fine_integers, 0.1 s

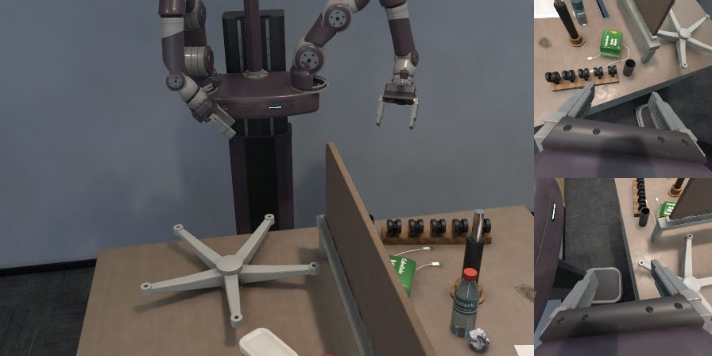R 289 -69 364, -2 68 -73, 99 10 7, 94. L 226 452 332, 64 -23 -73, -35 -94 -1, 94. Base. Camera 2008 119 1146, -87 -4 -49, -2 100 -5
28890,-6925,36417,-16747,-19040,-7298,9400,22593,45218,33222,27687,-5124,10938,9400,0,0,0

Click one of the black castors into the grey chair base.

28873,-6932,36072,-16746,-19039,-7306,9400,22575,45210,32845,27676,-5114,10939,9400,5,-9,0
